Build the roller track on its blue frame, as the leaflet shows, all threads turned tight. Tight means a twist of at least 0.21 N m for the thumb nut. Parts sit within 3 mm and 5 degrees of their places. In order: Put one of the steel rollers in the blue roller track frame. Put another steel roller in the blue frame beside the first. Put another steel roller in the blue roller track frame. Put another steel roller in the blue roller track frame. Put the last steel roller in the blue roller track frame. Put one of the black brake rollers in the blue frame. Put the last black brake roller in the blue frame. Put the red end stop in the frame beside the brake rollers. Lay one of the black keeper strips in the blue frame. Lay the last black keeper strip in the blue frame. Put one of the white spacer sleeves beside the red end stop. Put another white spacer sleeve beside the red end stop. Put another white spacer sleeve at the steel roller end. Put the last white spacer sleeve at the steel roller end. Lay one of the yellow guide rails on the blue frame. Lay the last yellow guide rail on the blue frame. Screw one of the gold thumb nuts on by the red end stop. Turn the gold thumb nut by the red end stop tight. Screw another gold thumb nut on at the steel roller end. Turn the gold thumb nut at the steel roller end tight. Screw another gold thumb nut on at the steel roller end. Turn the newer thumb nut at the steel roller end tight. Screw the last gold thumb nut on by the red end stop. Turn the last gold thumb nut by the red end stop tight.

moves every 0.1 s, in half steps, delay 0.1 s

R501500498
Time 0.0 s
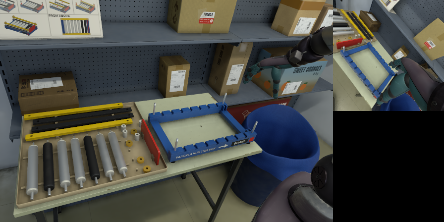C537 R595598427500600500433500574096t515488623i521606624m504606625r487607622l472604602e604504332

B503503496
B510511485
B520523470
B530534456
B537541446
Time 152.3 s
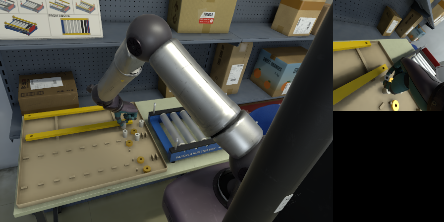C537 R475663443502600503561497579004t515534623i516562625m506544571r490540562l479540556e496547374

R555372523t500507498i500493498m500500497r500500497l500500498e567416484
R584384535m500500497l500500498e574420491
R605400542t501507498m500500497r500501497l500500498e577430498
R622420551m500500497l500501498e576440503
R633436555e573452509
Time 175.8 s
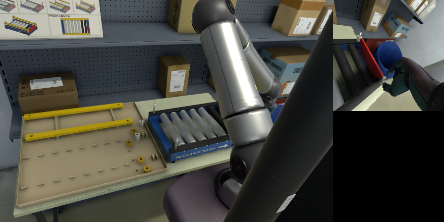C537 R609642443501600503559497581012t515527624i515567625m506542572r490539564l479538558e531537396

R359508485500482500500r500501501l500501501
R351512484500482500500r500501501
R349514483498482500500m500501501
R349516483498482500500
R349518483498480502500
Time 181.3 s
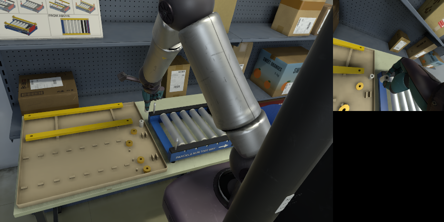C537 R498643446501600502513498599005t515533624i515562625m506544565r490541558l478541553e511524362

R542470571m500501498r500501499l500501499
R526490544
R515502522502500502500
R507508507r499501499
Re488506500
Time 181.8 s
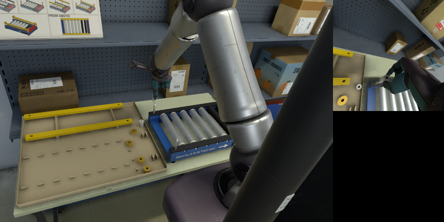C537 R505638460501600502513497599005t515533624i515562625m507545562r490542556l478542551e522522372

hold
hold
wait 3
R502500498
R505504497498500498500
R505506495
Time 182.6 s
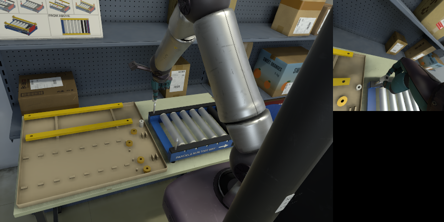C537 R506638460500600503513497599005t515533624i515562625m507545562r489542556l478542551e520523372

R505508495
R505508497
R503510496
R502512498
R502514498
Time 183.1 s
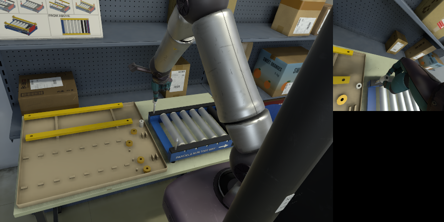C537 R506640459501600502513498599005t515533624i515562625m507545562r489542556l478542551e520524372

R502514498
R502516498
R502516498
R502514498
R502514498
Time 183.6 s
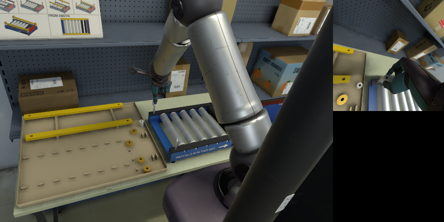C537 R506643459501600502513498599005t515533624i515562625m507545562r489542556l478542551e517526373

R502514498
R502516498
R502514500
R502514500
R502514500
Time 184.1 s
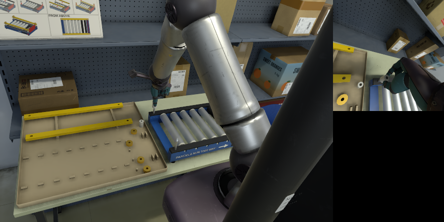C537 R506646459501600502513498599005t515533624i515562625m507545562r489542556l478542551e515528374

R502514498
R502514498
R502514498
R502514498
R502516498
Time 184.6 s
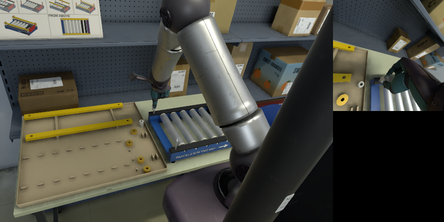C537 R506649459501600502513498599005t515533624i515562625m507545562r489542556l478542551e512530374

R502516498
R502516498
R502514500
R502514500
R502514500
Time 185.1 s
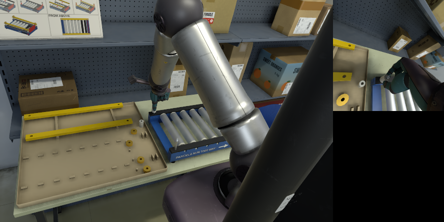C537 R506652459501600502513498599005t515533624i515562625m507545562r489542556l478542551e509533375

hold
hold
hold
R502500498
hold
hold
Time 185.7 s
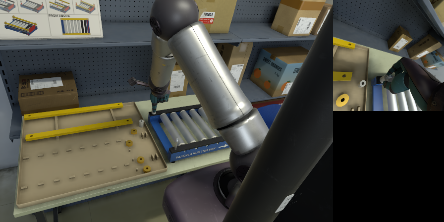C537 R506654459501600502513498599005t515533624i515562625m507545562r489542556l478542551e507534375

hold
R502498498t500507498i501493498
Rt500502499i500498499
R502496498t500499500i500501500
R502494498t500497500i500503500
R502478498t500496500i500504500
R502460500e529472494
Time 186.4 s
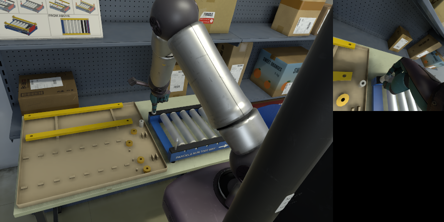C537 R506654459501600502513498599008t515531624i515564625m507545562r489542556l478542551e508534375

R502440500t500497500m500499503r500499502l500499501e548456491
R502432500t500498500m500499507r501497503l500500503
R498440498500506500500t500498500m500499509r500498506l500499503
R491456493500512500500m500500506r500499504l501498506
R481474489500524500500m500501504r500500503
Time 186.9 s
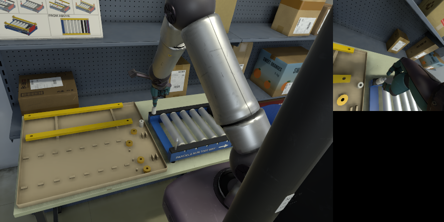C537 R506645459501600502513498599013t515527624i515567625m507543569r490540559l478541554e515527373

R472486486500534500500m500500502r500500502l500500503
R462494482500544500500m500500502r500500502l500500502
R459502480500548500500r500500502
R459510480502548500500m500500502r500500502
R465518480502544500500r500500502
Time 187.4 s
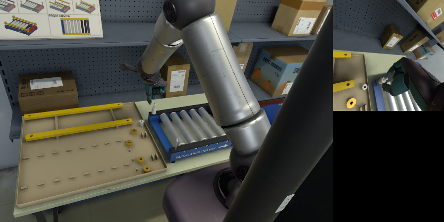C537 R501641457502600502531498595014t515527624i515567625m507544573r490540563l478540558e513527370

R472522486502538500500l501500501
R478526487500530500500e476530513
R483532489500524502500r500500501e485530522
R487540492500518502500e490530529
R491556495500514500500e483538530
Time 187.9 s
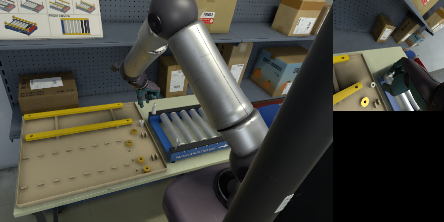C537 R495645454502600502555497583014t515527624i515567625m507543574r490540566l479539560e506533371

R494566497500508500500e475544529
R498560498
R500544498
R502524498
R502512498
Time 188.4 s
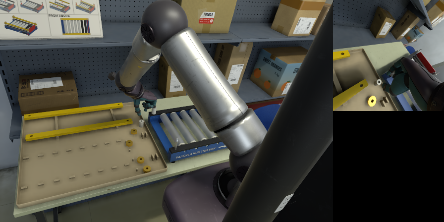C537 R493657453502600502561497579014t515527624i515567625m507543574r490540566l479539560e503540375

hold
hold
hold
R502514498
R502528500
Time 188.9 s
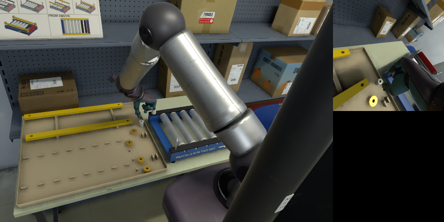C537 R493658453502600502561497579014t515527624i515567625m507543574r490540566l479539560e502541376

R502544500
R500550500
R500546498
R500540498
R502526498e486524502
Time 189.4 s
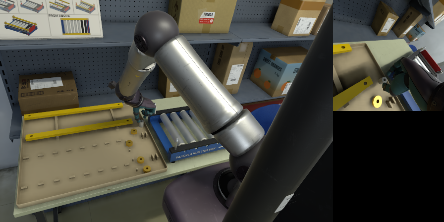C537 R493666453502600502561497579014t515527624i515567625m507543574r490540566l479539560e500546378

R502516498t500504500i500496500
R504516499
Rt500504500i500496500
R508504501t500504500i500496500
Ri500496500
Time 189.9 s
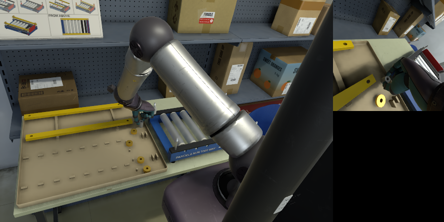C537 R492669453503600502561497579008t515530624i515563625m507543574r490540566l479539560e497549378

Rt500501500i500497500
R508498501t501506498i501493498m499501500r500501499l500500499
R508484501t501514496i502486495m500500498r500500497l500500497
R508464501t502521493i503480492m500500497
R508432501t502520493m500500497r500500497
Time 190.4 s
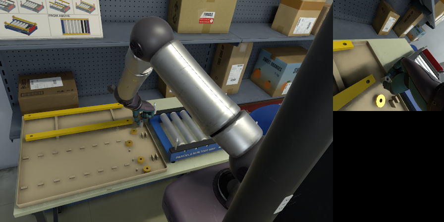C537 R492669453503600502561497579005t515532624i515561625m506543573r490540565l479539559e497549378

R508408499t502521492i503480492m500500497r500500497l501501498
R507406495t501514496i502486496m500500497l501501498e536436475
R510416487t500508498i501491498m500500497r500500497l501501498
R525430465m500500497r500500497l500500498
R543438442m500500497l500500498
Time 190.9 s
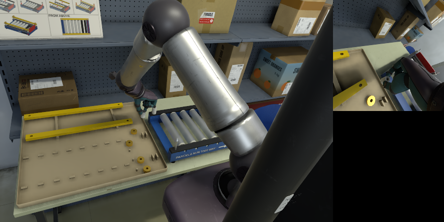C537 R494654453502600502561497579005t515532624i515561626m507543568r490540560l479540555e504538375

R563442415m500500497r500501497l500500498
R576448396e544422422
R584452385t501510497m500501498l500501498e547424414
R587458382t501512497i502489496r500501499e552430413
R589462380t501514496i502487495m500501499
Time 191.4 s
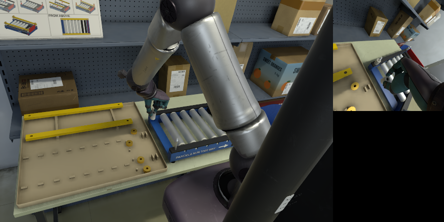C537 R506643436502600502561497579005t515532624i515561626m507544564r490541557l478541552e511524362

R589464380t502516495i503485494m500501499r499502499
R589468382t502518494i503483494
R584472387t502520493i503481493
R571482406t502521492i503480492
R555492427e549474459
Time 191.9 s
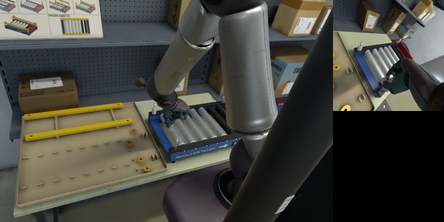C537 R522637414502600502561497579005t515533624i515560625m507545563r490543556l478541551e525512347

R535502455t502517494i503483494
R520510477t501510497i502489496l500501499
R507510491t501508498i501491497
hold
hold
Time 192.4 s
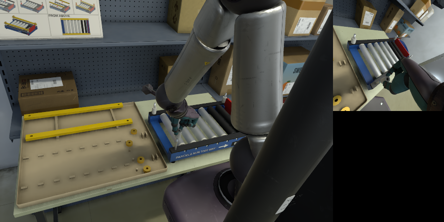C537 R527637406502600502561497579006t515532624i515561625m507545563r490543556l478542551e530509342

hold
R502500498
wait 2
R504502501
R504506503500500502500
R503508505498500502500
R501510504
R501510504498500502500
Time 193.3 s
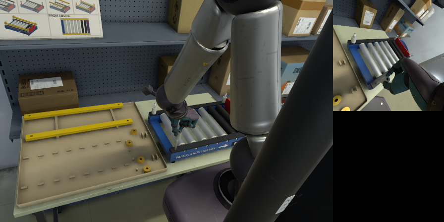C537 R527638406502600502561498579006t515532624i515561625m507545563r490543556l478542551e529510343

R502512502
R502514500
R502514500
R502514500
R502514500
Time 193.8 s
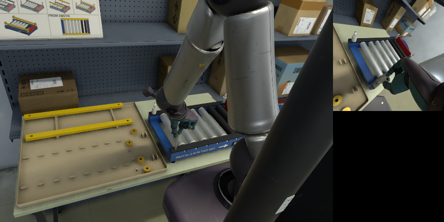C537 R527641407501600501561499579006t515532624i515561625m507545563r490543556l478542551e526511345

R502516498
R502516498
R502516498
R502514498
R502514500
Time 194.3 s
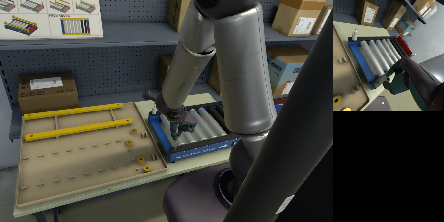C537 R527644407501600501561499579006t515532624i515561625m507545563r490543556l478542551e522513346

R502514500
R502516500
R502516498
R502516498
R502514498
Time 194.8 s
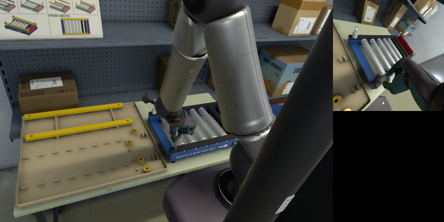C537 R527647407501600501561499579006t515532624i515561625m507545563r490543556l478542551e518515347

R502514500
R502514500
R502516500
R502516498
R502516500
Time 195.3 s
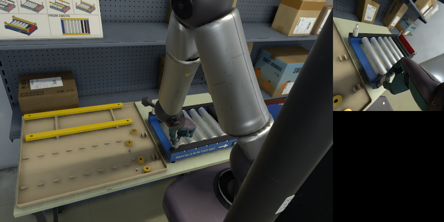C537 R527650407501600501561499579006t515532624i515561625m507545563r490543556l478542551e514518348

R502514500
R502514500e474518498
R502514498
hold
R502506498
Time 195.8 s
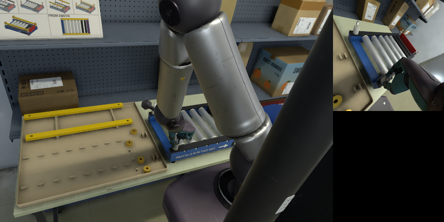C537 R527653407501600501561499579006t515532624i515561625m507545563r490543556l478542551e510521348

hold
Rt502512496i502490497
Rt502514495i502488496
Rt502516495i503486495
Rt502513496i502488496
R502500500t500504499i500496499
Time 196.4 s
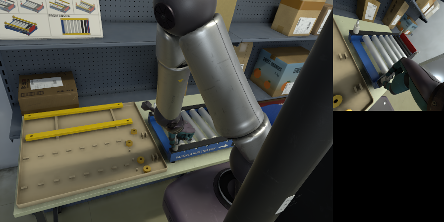C537 R527654407501600501561499579005t515533624i516561625m507545563r490543556l478542551e509522348

R502498500t500499500i499501500
Rt500496500i500503500
R502496500t500496500i500504500
R502482498
R502466498t500498500i499503500m500499503r500499502l500499501
R504446499m500499507r501497503l501497503
